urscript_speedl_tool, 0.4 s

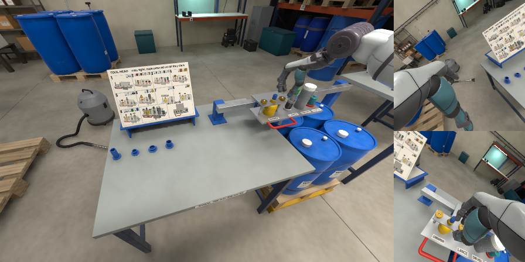R 414 335 617, 0 100 -1, -27 1 96, 26, tips 21 34 153, 33 81 154, 9 81 154. L -648 214 267, 0 100 1, 25 1 -97, 119, tips 21 14 152, 30 -130 154, 6 -130 154. Base. Head -14 44. Camera 647, 0 69 72, 100 0 0

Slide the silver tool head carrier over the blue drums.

speedl(in_tool([-0.084, -0.132, 0.124, -0.02, 0.00, 0.06]), a=5) # right
rq_move(199) # right
set_thumb([0.000, 0.000, 0.000]) # right
set_index([0.000, 0.000, 0.000]) # right
set_middle([0.000, 0.000, 0.000]) # right
speedl(in_tool([0.000, 0.000, 0.000, 0.00, 0.00, 0.00]), a=5) # left
rq_move(0) # left
set_thumb([0.000, 0.000, 0.000]) # left
set_index([0.000, 0.000, 0.000]) # left
set_middle([0.000, 0.000, 0.000]) # left
set_base([0.000, 0.000, 0.000])
set_head([0.00, 0.00])
